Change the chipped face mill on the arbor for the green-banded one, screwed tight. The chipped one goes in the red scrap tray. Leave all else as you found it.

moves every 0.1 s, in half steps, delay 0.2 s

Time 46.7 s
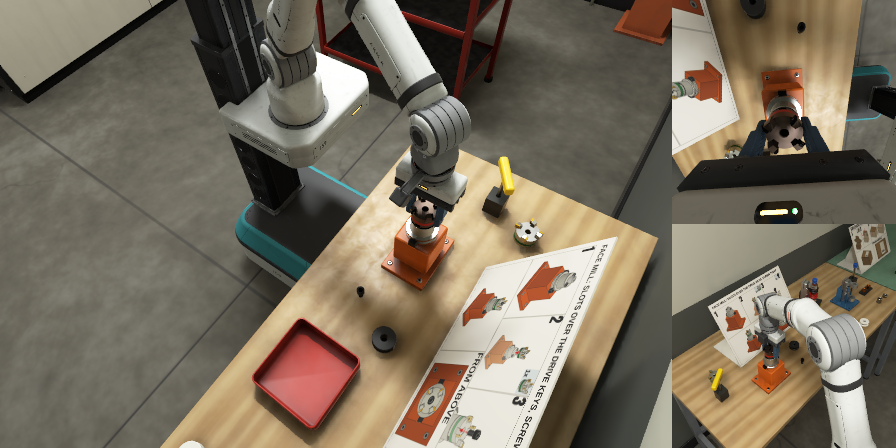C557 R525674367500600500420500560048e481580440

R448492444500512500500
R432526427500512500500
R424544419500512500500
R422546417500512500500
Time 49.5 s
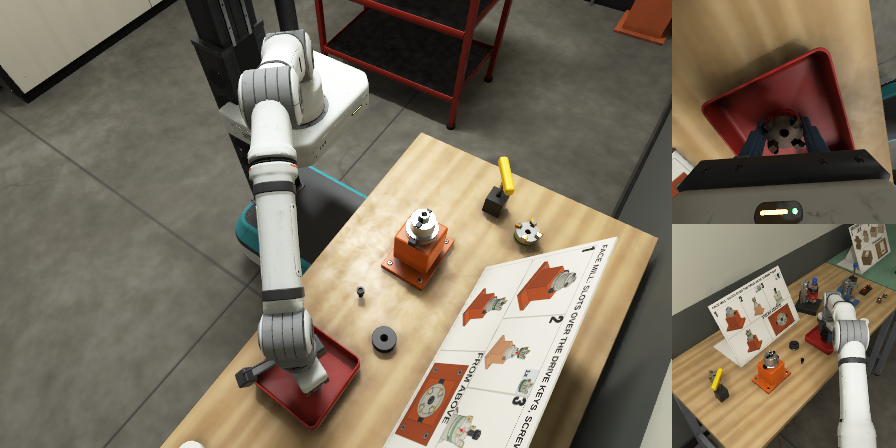C557 R466713306500600500445500584051e462622392

hold
hold
hold
R500466500
R505432503500502500508
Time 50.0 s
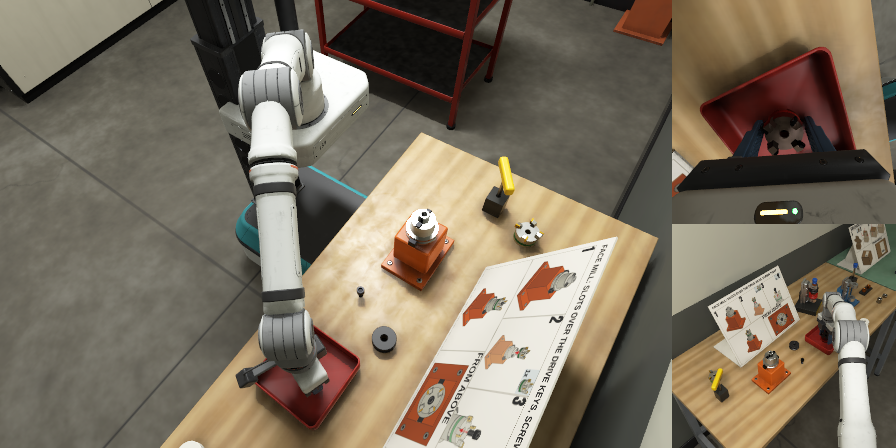C557 R466713305500600500445500584058e462623392

R523414513500504500500
R549420526500508500500
R579438542500510500500
R601456555502512500500
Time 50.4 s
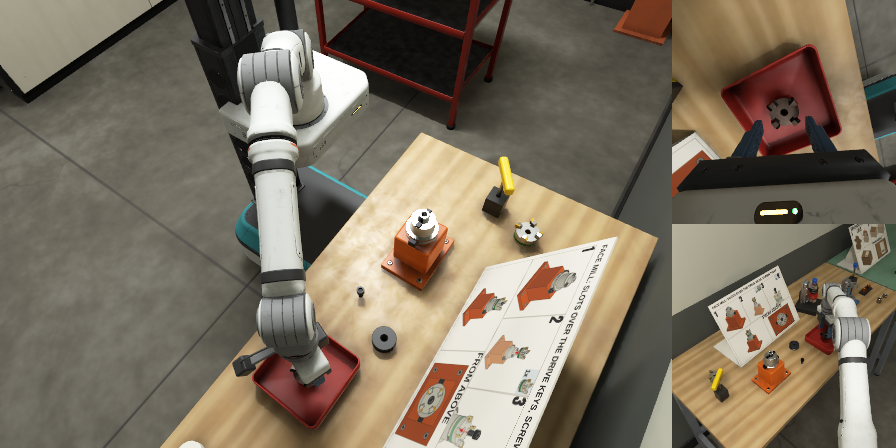C557 R470699307500600500447500585065e463617395

R610472559502512500500
R612480561500512500500
R614482562500512500500
R614482562502510500500
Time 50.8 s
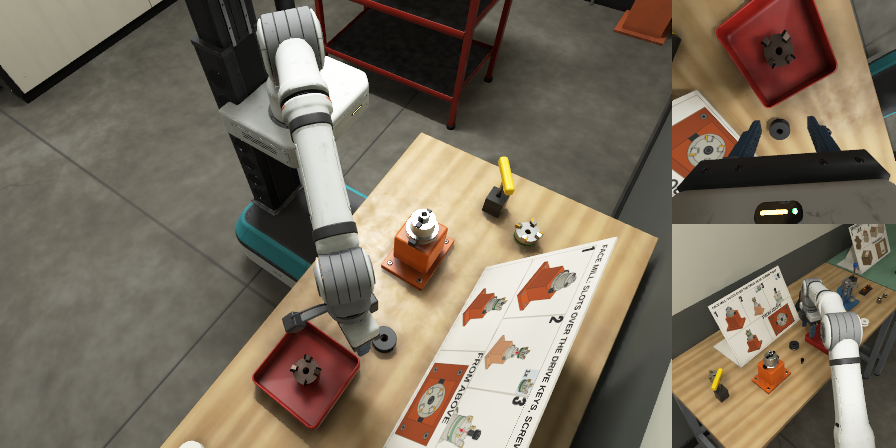C557 R492691319500600500455500589066e472606404

R612482563502510500500
R612482563500512500500
R614480562500512500500
R612480561502512500500
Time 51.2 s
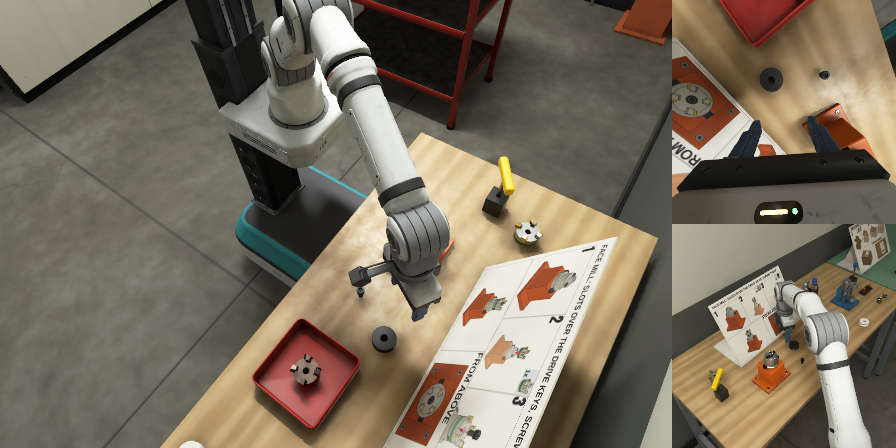C557 R514687331500600500461500592066e483600413

R611478563502510498500
R611474563500510498500
R609470566500512500500
R607468566500512500500
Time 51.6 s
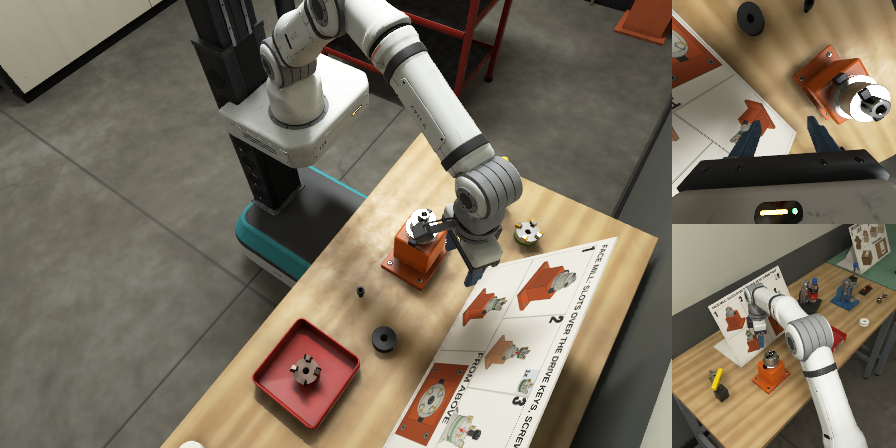C557 R542682346500600500471500596066e493598421

R604462569500512500500
R598456570502512498500
R589466568502510498500
R578488564500510500500
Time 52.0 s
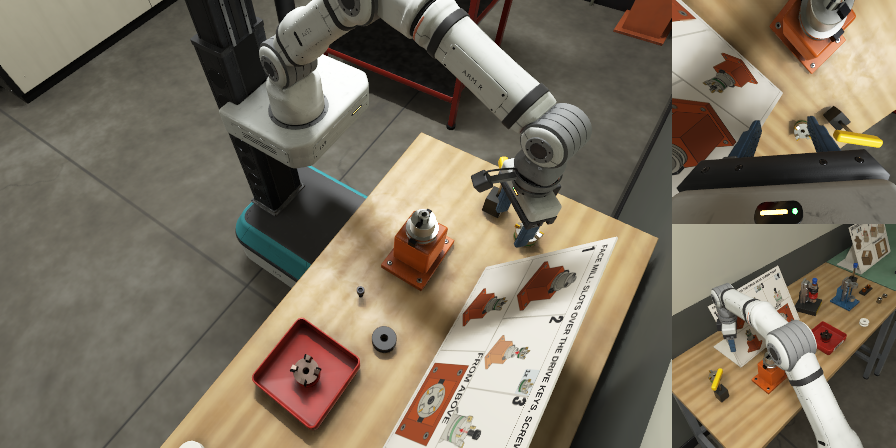C557 R565674361499600500480500598066e504598428

R561540552500510500500
R543588535502508500500
R523612519502506500500
R510614510500506500500
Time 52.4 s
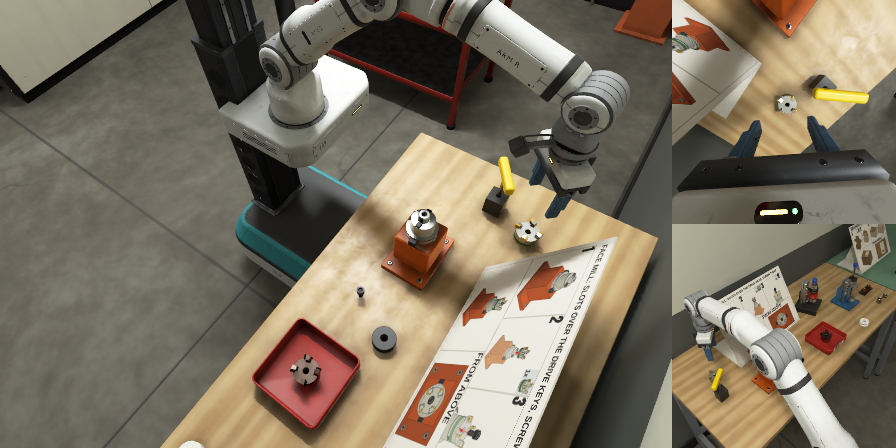C557 R581677373500600500488500599066e512600433

R503594503
R500568500
R500536500500500498500
R498512500
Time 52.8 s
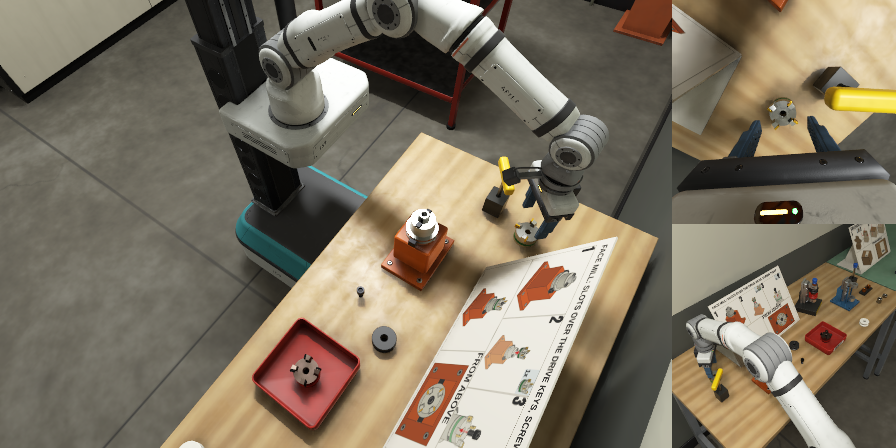C557 R583698375499600500491500600066e517607431

R498502500
hold
hold
R500520498
R500542498
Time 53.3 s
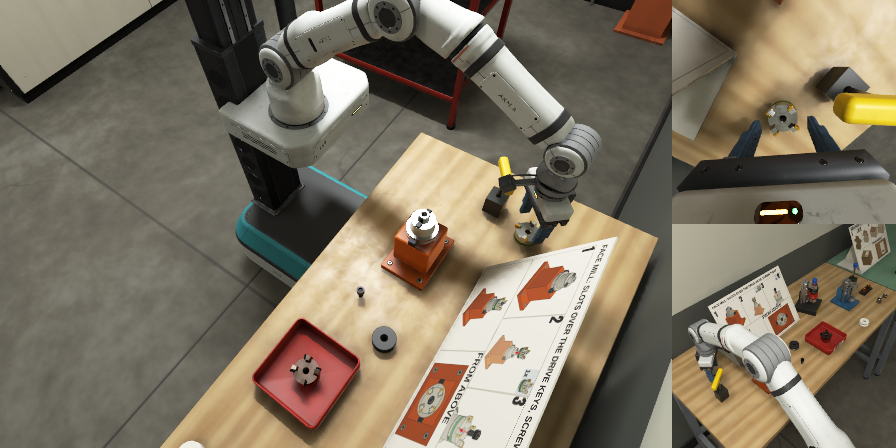C557 R583703375500600500491500600066e518608430

R498552498
R498544500
R498526500
hold
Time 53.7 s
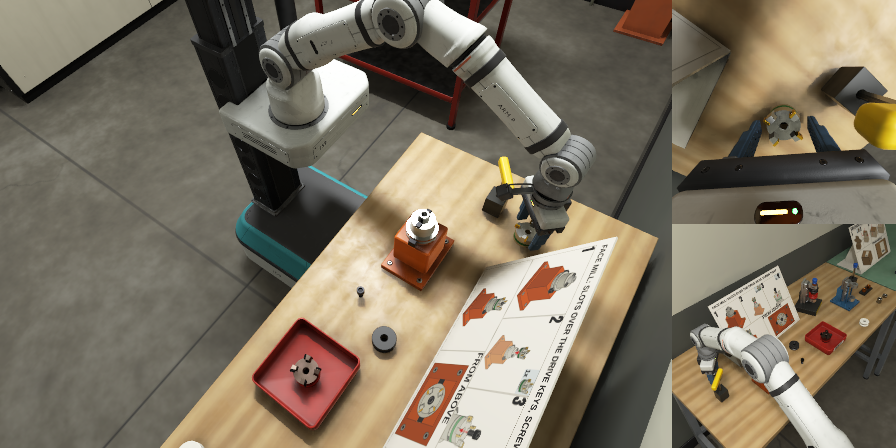C557 R583710375500600500491500600066e520611429

hold
R500498500500500500460
R500500500500500500460
R500500500500500500460
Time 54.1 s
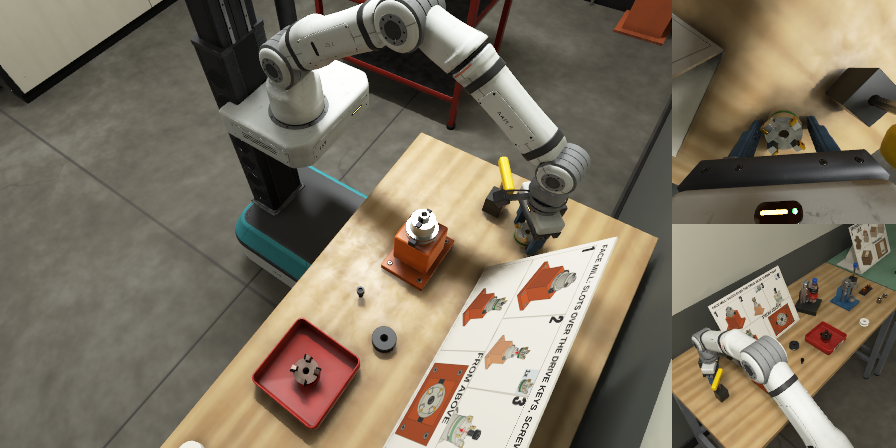C557 R583714375500600500491500600066e520613428

R500498500500500500460
R500498500500500500460
R500500500500500500490
R500500500500500500490
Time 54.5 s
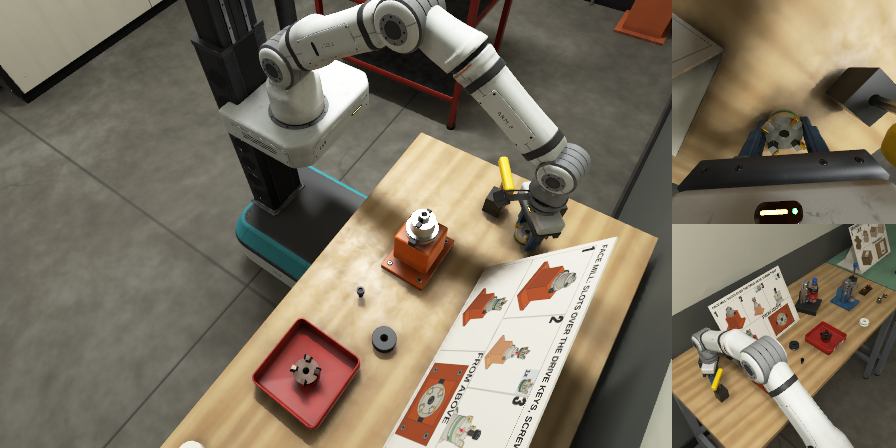C557 R583714375500600500491500600048e520613428

R500500500500500500490
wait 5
R500468500500504500500
R500434500500508500500
R500398498500512500500
R498382492500516500500
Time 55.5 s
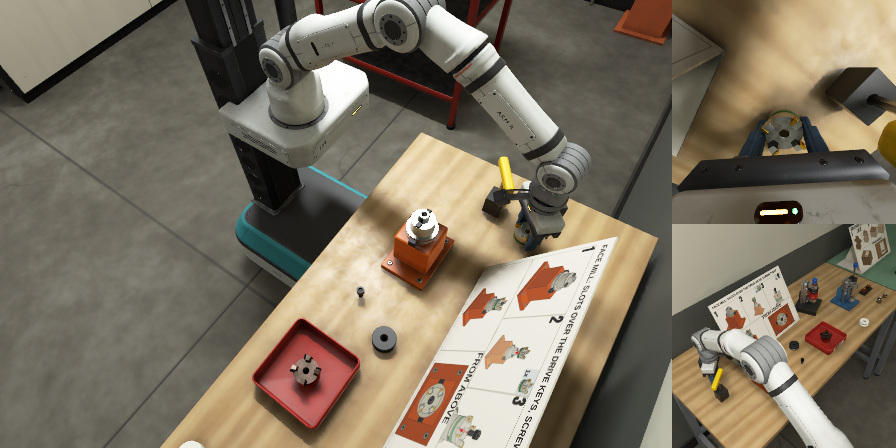C557 R583712375500600500492500600048e520612429

R498394484500518500500
R493420477500516500500
R475452471500518500500
R450470468500520500500
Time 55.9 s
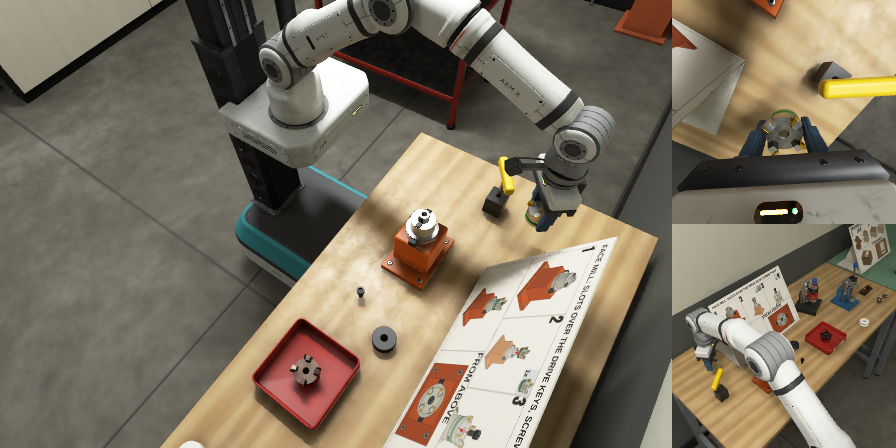C557 R583690373500600500503500600048e516605431

R418472480500524500500
R392464495500528500500
R382454504500530500500
R382450502500530500500
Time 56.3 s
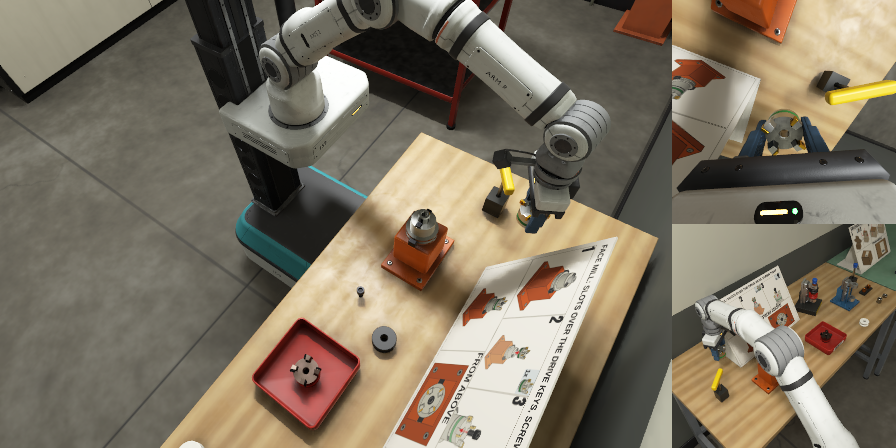C557 R572682367500600500519500598048e509600430

R385448499500530502500
R387444499500528502500
R391452498500528502500
R401470498500528500500
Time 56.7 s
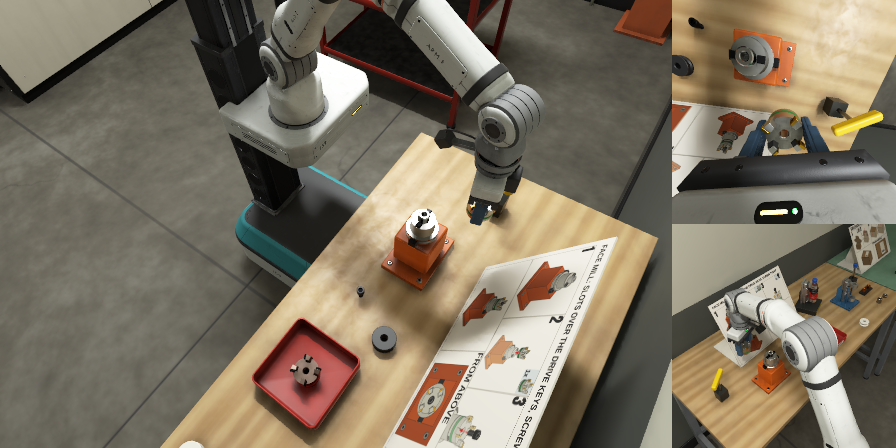C557 R550674368501600500538500592048e492586437

R432504499500522500500
R463530500500512502500
R485528499500506502500
R496512499
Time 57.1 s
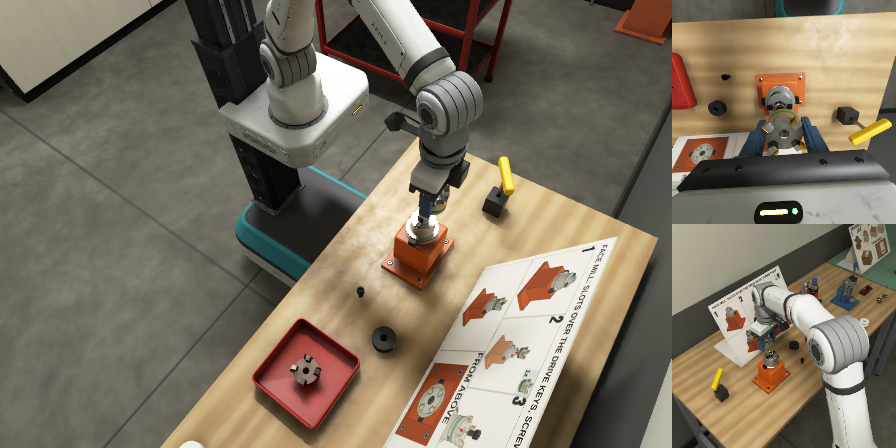C557 R527666367501600500556500583048e480579443

hold
hold
hold
hold
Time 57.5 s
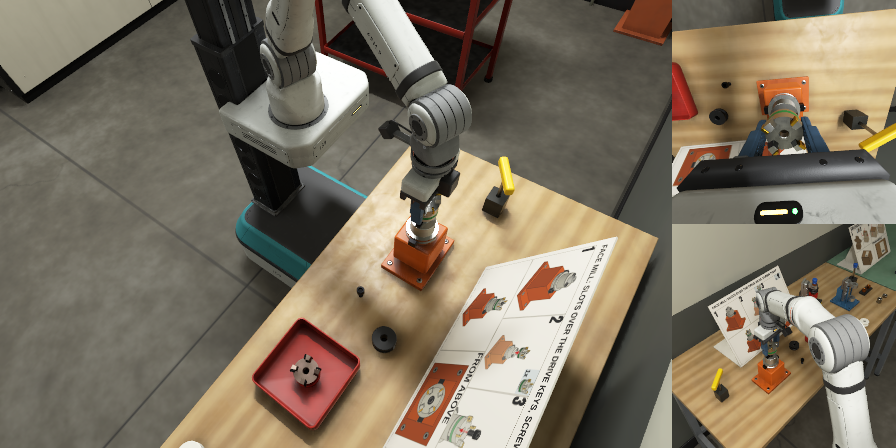C557 R524671368500600500560500580048e480579442

R500502500
R500508500
R500510500
R500508500
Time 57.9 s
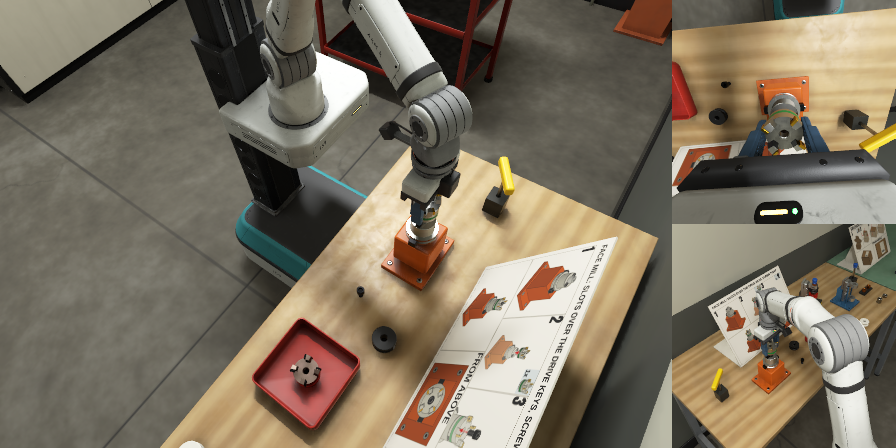C557 R524671367500600500560500580048e480580442

R500508500
R500510502
R500514500
R500516500
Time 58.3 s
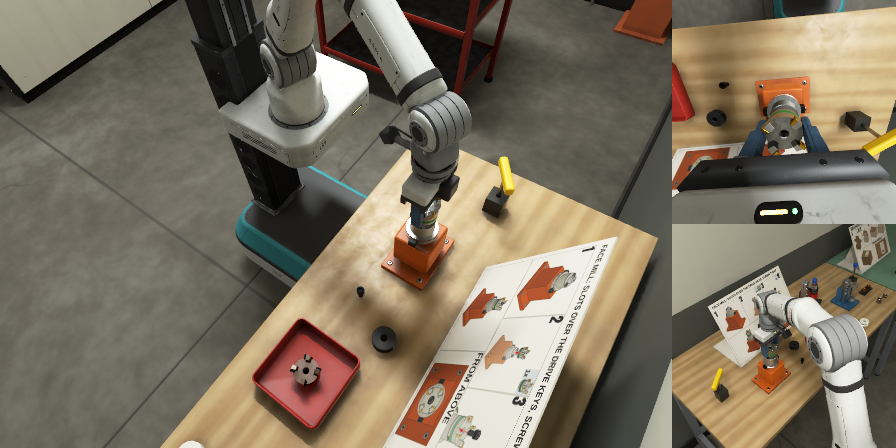C557 R524674367500600501560500580048e481580441

R500512500
R500508500
R500504500
hold
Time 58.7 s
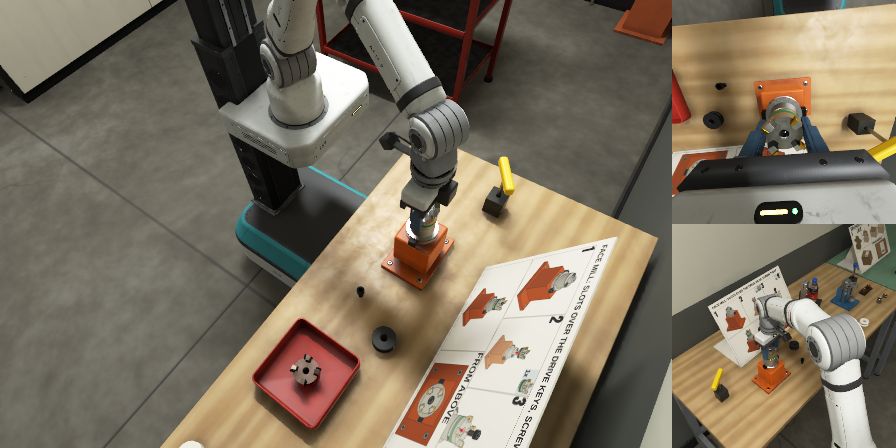C557 R524678368500600500560500580048e481581440

hold
R500504500500500500512
hold
hold
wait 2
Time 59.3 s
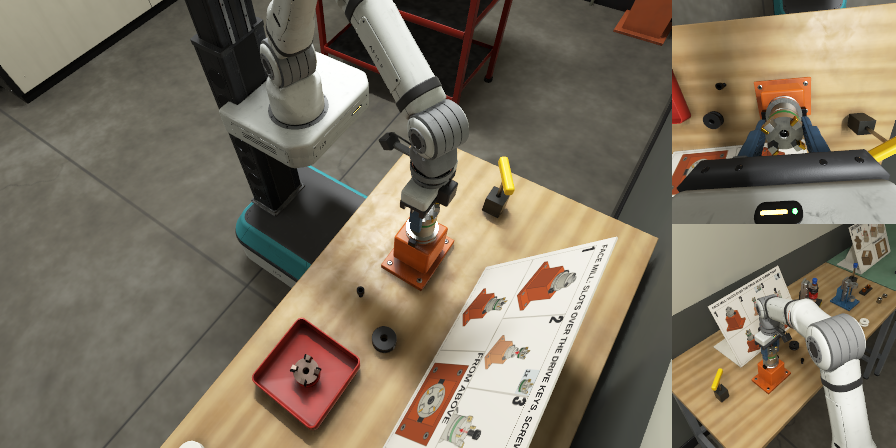C557 R524678368500600500560500580054e482581440

hold
R500482500
R500452500
R489434496500492500472
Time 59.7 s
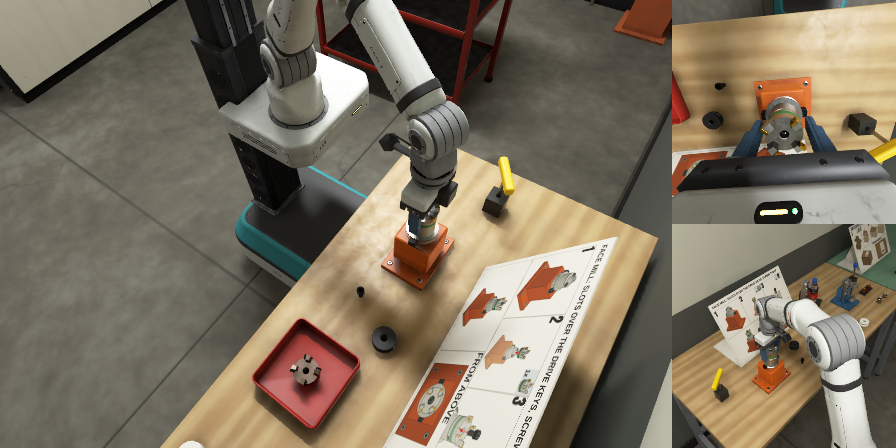C557 R524678367500600500560500580060e482581440

R472438492500480500500
R446464477500468500500
R416500464500458500500
R407540451500450500500
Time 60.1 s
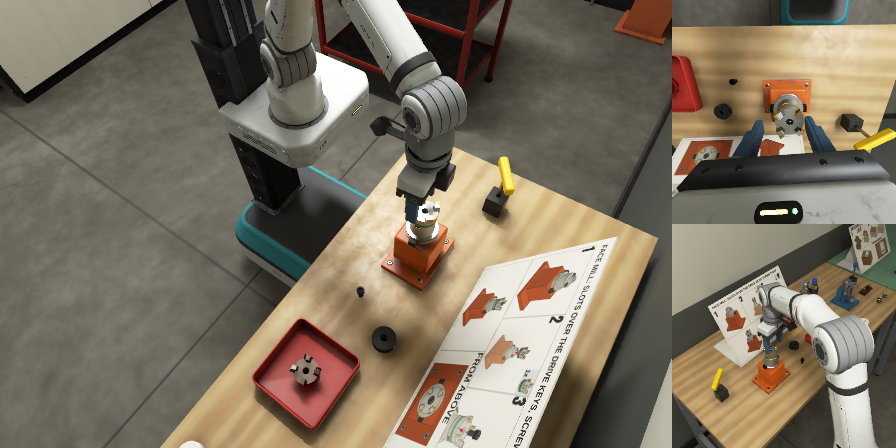C557 R520666366500600500551500586054e478578443

R419570442500448500500
R433588439500450502500
R441594437500450502500
R453592447498458500500
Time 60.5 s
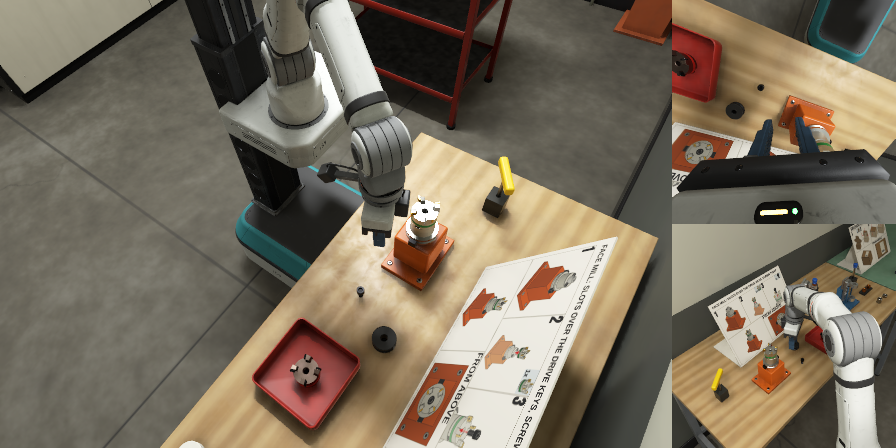C557 R502676355501600500516499599032e473580437

R472586465498470500500
R486564485498482500500
R495532495
hold
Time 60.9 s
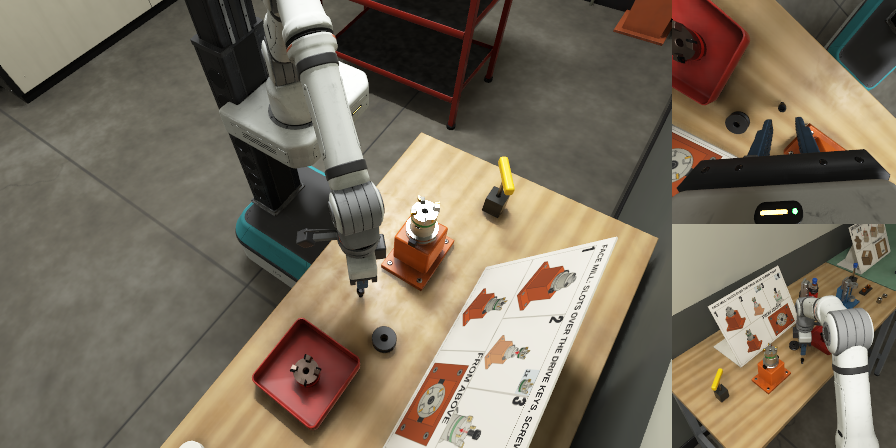C557 R494693346500600501490499600032e473588423

hold
hold
hold
hold
R500528500
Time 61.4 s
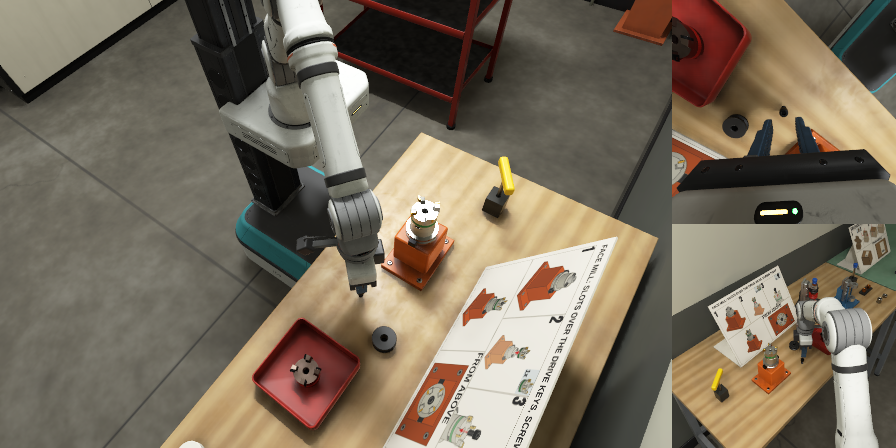C557 R493697345500600500487500599032e473590421

R500552500500502500500
R500556498
R500544500
R500526502
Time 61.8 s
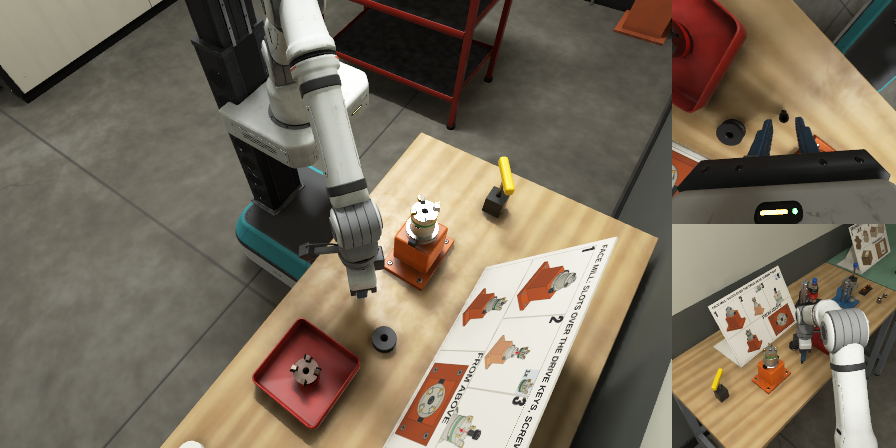C557 R493703345500600500488500599032e474592419

hold
hold
R500498500500500500468
hold
hold
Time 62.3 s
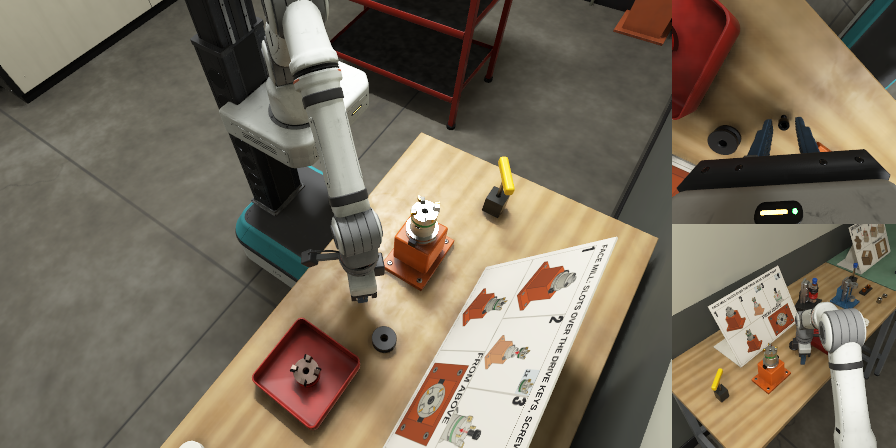C557 R493709345500600500488500599032e474594416

hold
hold
hold
hold
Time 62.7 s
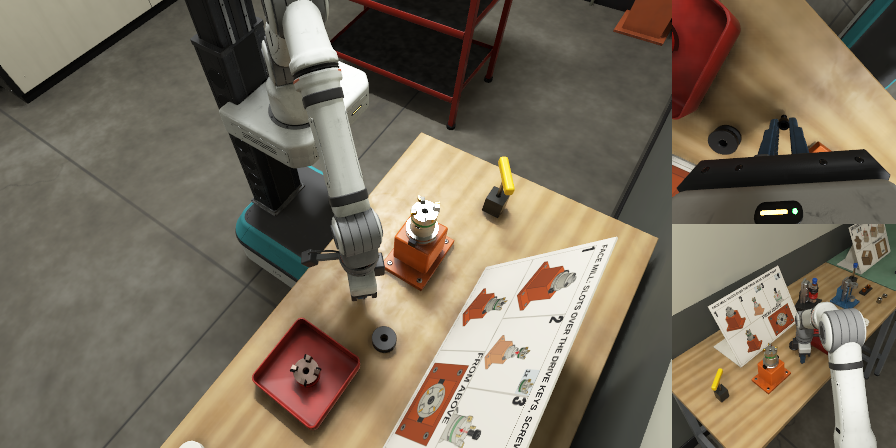C557 R493709345500600500488500599014e474594416

hold
R500464500500492500500
R505426503500482500500
R520396516500468500500
R535384527502454500500
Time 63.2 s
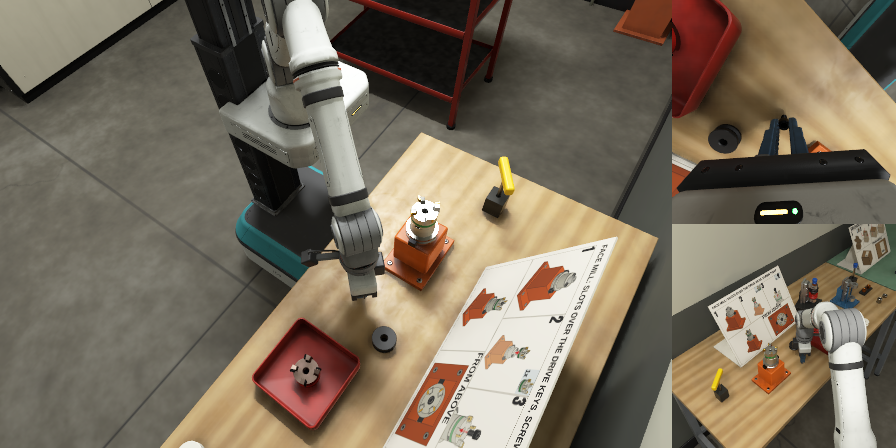C557 R493706345500600500486500599013e474593418

R551382538502444500500
R560388546500440500500
R564392549500438500500
R568396548502436500500
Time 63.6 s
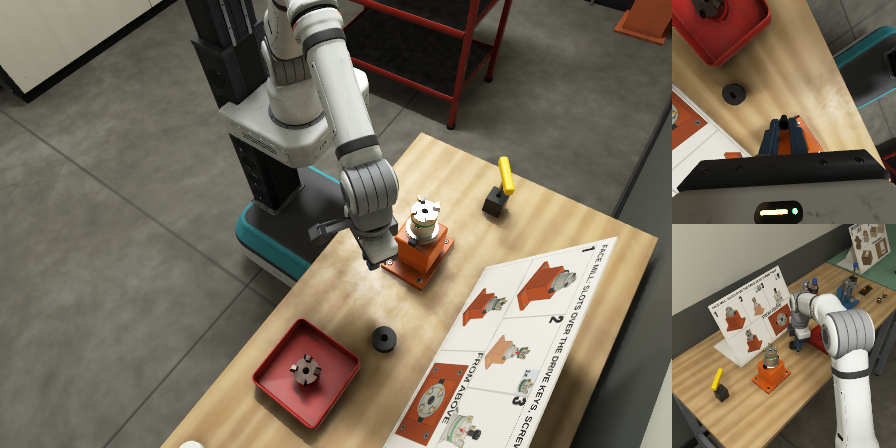C557 R499685349500600500460500592013e474584430

R575416553502438500500
R580446556500444500500
R561492542500458500500
R534528523502474498500
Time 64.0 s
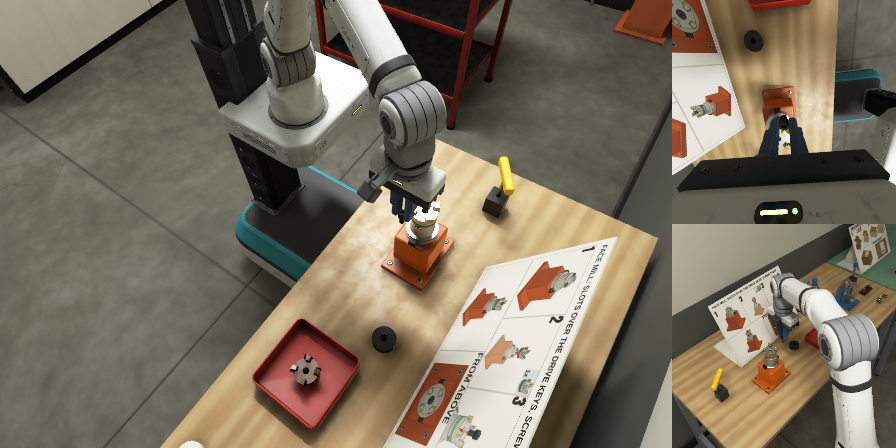C557 R513662360500600500422500563013e476578442

R514530507502488498500
R505514503
hold
hold
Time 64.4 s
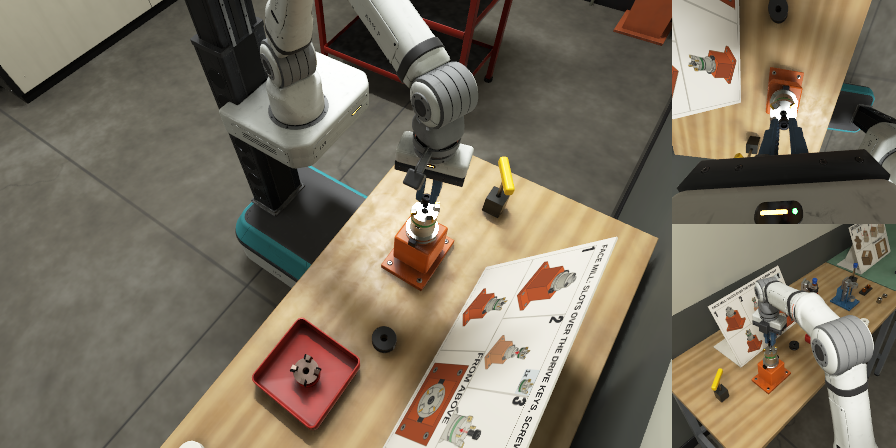C557 R525662367500600500408500539013e479578444

hold
hold
R498508500
R500516500
R500516500
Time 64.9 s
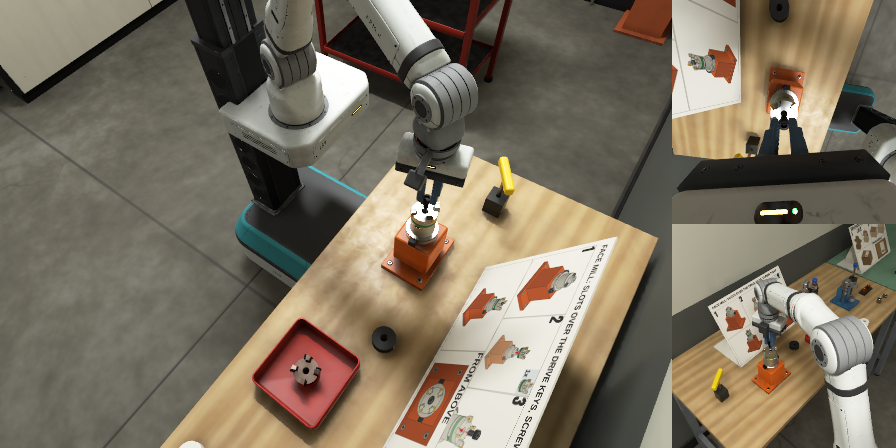C557 R525663368500600500408500539013e479578444

R500514500
R498514500
R500516500
R500514500
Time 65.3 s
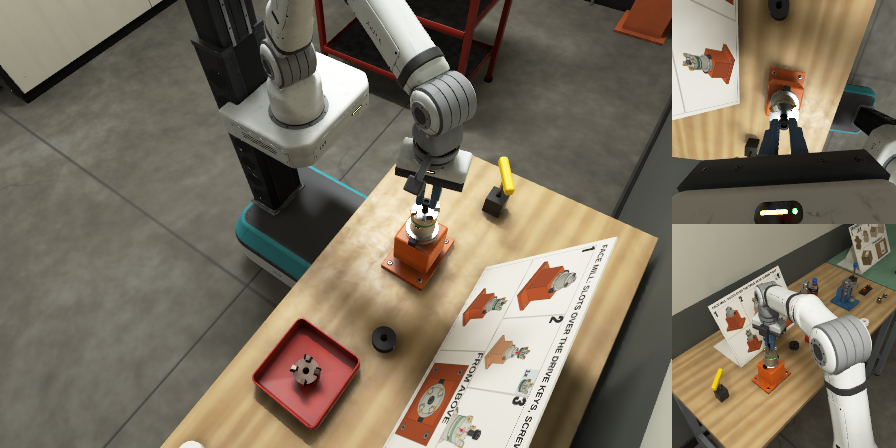C557 R525666368500600500408500539013e480579443

R500510500
R500506500
R500502500
hold
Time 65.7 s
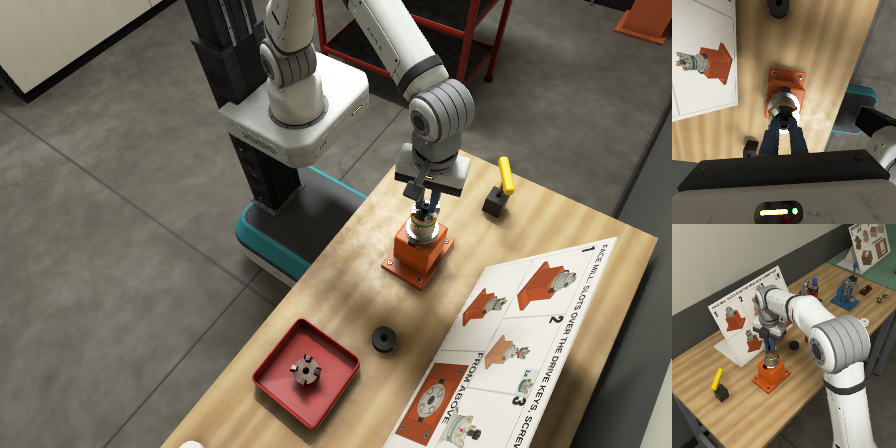C557 R525669368500600500408500539013e480579442

hold
R500500500500500500510
R500498500
hold
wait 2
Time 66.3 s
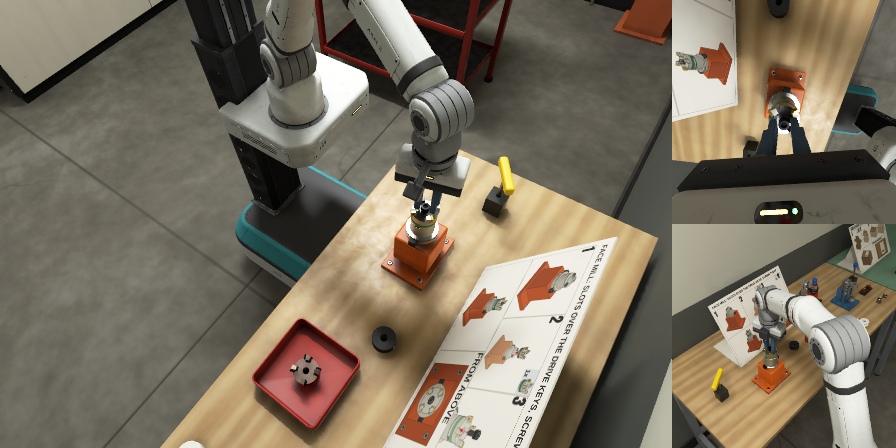C557 R525669368500600500408500539022e480579442

R500494500500500500511
R502472502500498500500
R512452508500494500500
R536464523500488500500
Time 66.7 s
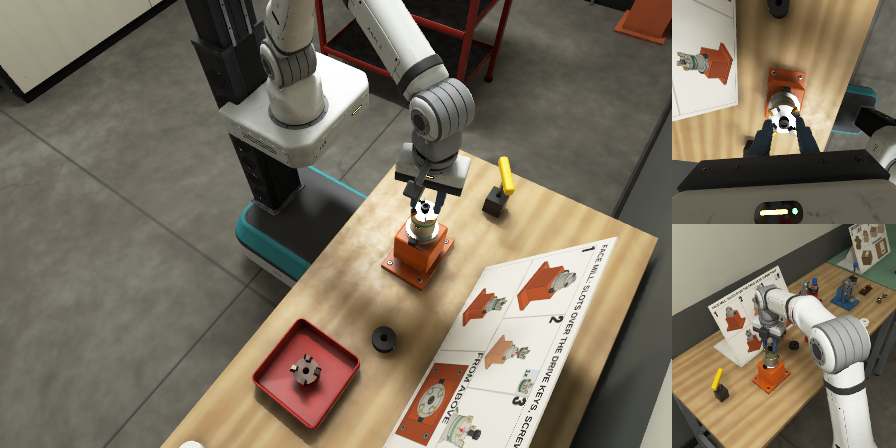C557 R525668368500600500408500539034e480579443

R562492537500484500500
R587516550500482500500
R602526561500480500500
R607522566500480500500
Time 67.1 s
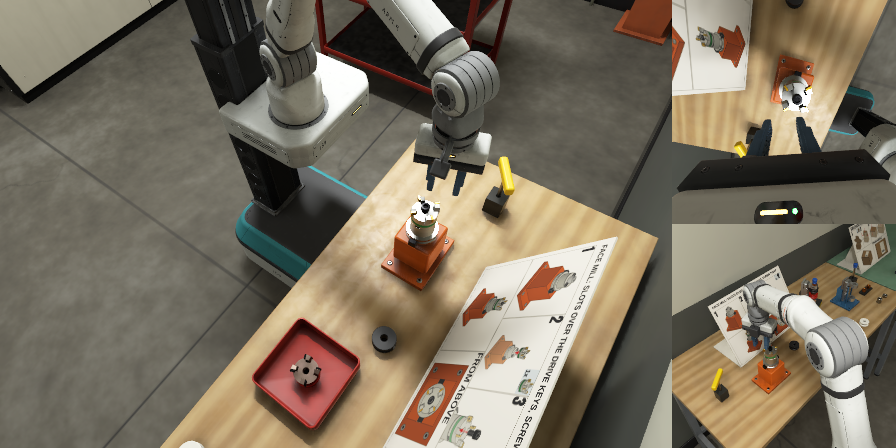C557 R535663373500600500404500530034e482578445

R607512566500480500500
R605506565502480500500
R595508559502480498500
R565530541500486498500
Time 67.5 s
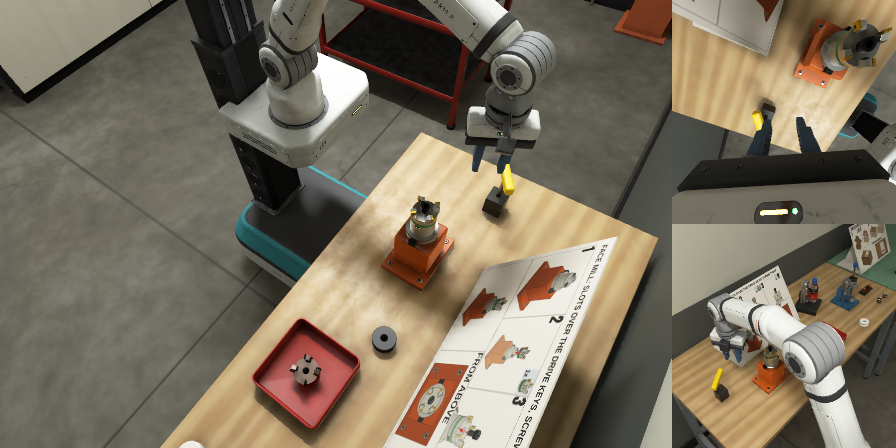C557 R558666387499600500401499515034e492581448

R534548523500492498500
R512538508502496500500
R502516502
hold
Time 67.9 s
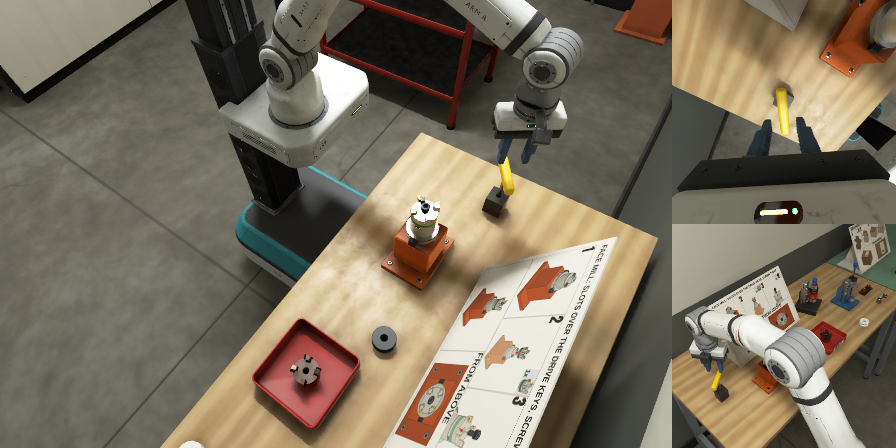C557 R571674395500600500400500505034e501585448

hold
R500500498
hold
R500500500
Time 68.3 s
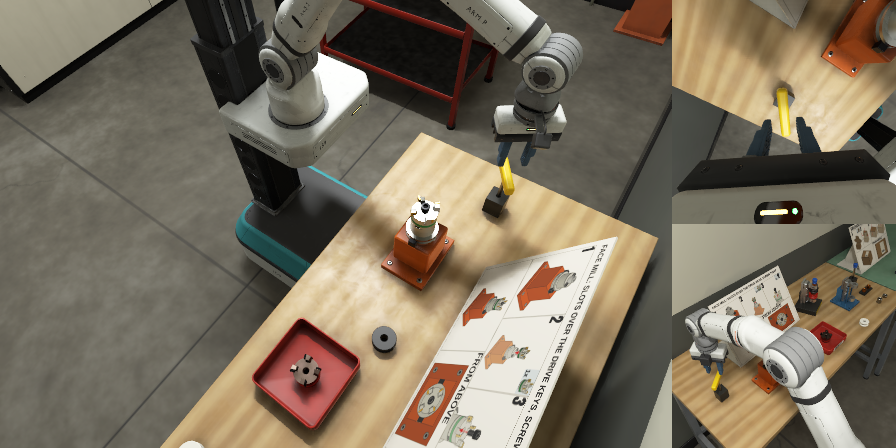C557 R571675395500600500400500505034e501585448

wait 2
R500536500
R500572500
R500584500
R498574502
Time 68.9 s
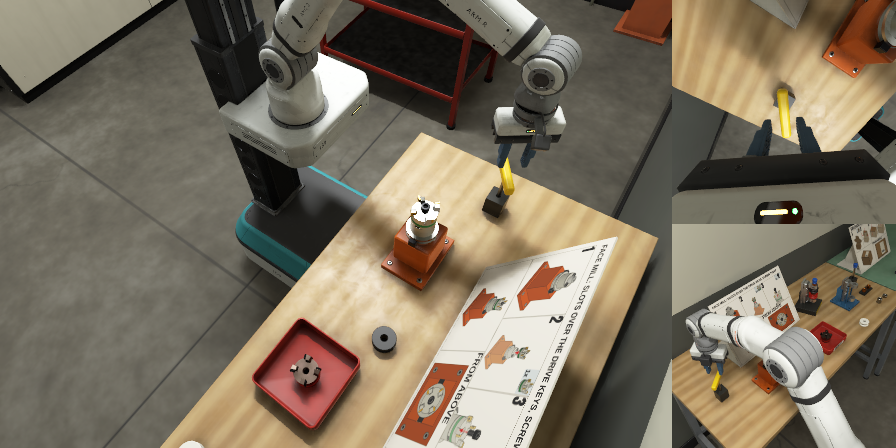C557 R571675395500600500400500505034e502586447

R498544502
hold
hold
R500498500500500500466
